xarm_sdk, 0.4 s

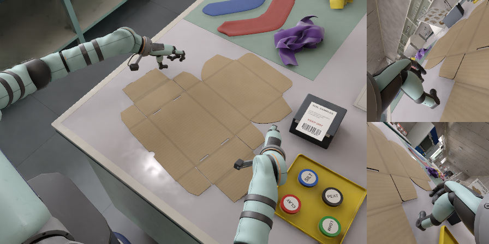R 657 -238 23, 31 15 -94, 85 40 34, 28, tips 13 11 91, 13 67 92, 5 37 62. L 693 201 25, 28 -20 -94, -77 54 -34, 28, tips 13 -11 91, 13 -68 91, 5 -36 62. Base. Camera 140 -480 924, 37 44 -82, 71 -70 -6
right.set_servo_cartesian([656.6, -238.0, 23.0, 160.0, -0.2, 115.2])
right.set_gripper_position(296)
right.move_thumb(13.0, 11.5, 90.8)
right.move_index(12.9, 67.3, 91.6)
right.move_middle(5.1, 36.9, 62.5)
left.set_servo_cartesian([693.0, 200.8, 24.9, -159.9, 0.1, -125.0])
left.set_gripper_position(295)
left.move_thumb(13.0, -11.5, 90.8)
left.move_index(13.3, -67.9, 91.0)
left.move_middle(5.1, -36.2, 62.5)
base.move(0.0, 0.0, 0.0)

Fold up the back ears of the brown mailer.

right.set_servo_cartesian([656.2, -235.8, 9.0, 160.0, -0.1, 115.2])
right.set_gripper_position(295)
right.move_thumb(12.6, 10.7, 91.0)
right.move_index(13.0, 67.7, 91.7)
right.move_middle(5.8, 36.9, 62.6)
left.set_servo_cartesian([691.2, 202.6, 10.1, -159.9, 0.1, -124.6])
left.move_thumb(12.6, -10.7, 91.0)
left.move_index(13.2, -67.2, 91.3)
left.move_middle(5.8, -36.2, 62.6)
base.move(0.0, 0.1, 0.0)
